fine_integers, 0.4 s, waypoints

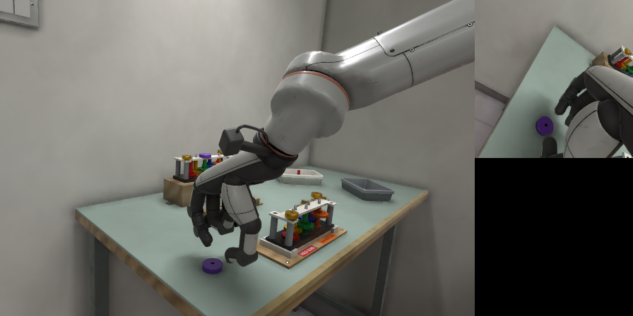R 353 462 829, 0 0 -100, 84 54 -1, 26, tips 23 34 155, 24 100 156, 9 62 105, -14 57 94, -31 55 84. Base. Camera -83 515 1065, 97 -16 -17, -15 -99 7
35299,46162,82918,-15133,-27507,85,2582,2337,3370,15491,2354,9966,15630,928,6197,10504,-1394,5677,9383,-3056,5547,8449,0,0,0

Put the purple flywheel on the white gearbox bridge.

36116,47029,81416,-15139,-27503,79,2561,2340,3344,15493,2361,9994,15623,927,6199,10517,-1399,5674,9375,-3051,5558,8410,13,-4,-1
